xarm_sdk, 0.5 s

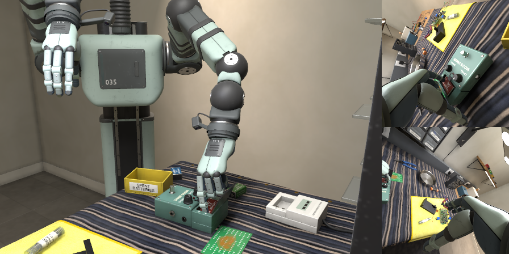R 553 -69 265, 0 0 -100, 100 0 0, 81, tips 13 -10 103, 18 89 104, 3 90 105, -11 90 102. L 605 194 44, -1 19 -98, -77 63 13, 58, tips 12 10 103, 13 -84 104, 5 -37 63, -9 -34 56. Camera 1171 50 348, -95 16 -26, 17 99 0
right.set_servo_cartesian([553.0, -68.9, 265.3, 179.8, 0.2, 89.9])
right.set_gripper_position(850)
right.move_thumb(12.5, -10.3, 103.3)
right.move_index(17.8, 89.0, 104.3)
right.move_middle(3.3, 89.6, 105.3)
right.move_ring(-10.6, 89.9, 102.2)
left.set_servo_cartesian([605.3, 194.3, 43.7, 172.4, 7.7, -130.1])
left.set_gripper_position(613)
left.move_thumb(12.5, 10.4, 103.3)
left.move_index(13.0, -84.2, 104.3)
left.move_middle(5.1, -36.5, 62.6)
left.move_ring(-8.6, -33.5, 55.7)

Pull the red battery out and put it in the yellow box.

right.set_servo_cartesian([554.9, -68.5, 264.6, 179.9, 0.2, 90.0])
left.set_servo_cartesian([603.2, 193.5, 34.0, 170.6, 7.2, -130.2])
left.set_gripper_position(591)
left.move_index(14.8, -79.7, 105.8)
left.move_middle(5.1, -36.5, 62.9)
left.move_ring(-8.6, -33.5, 56.0)
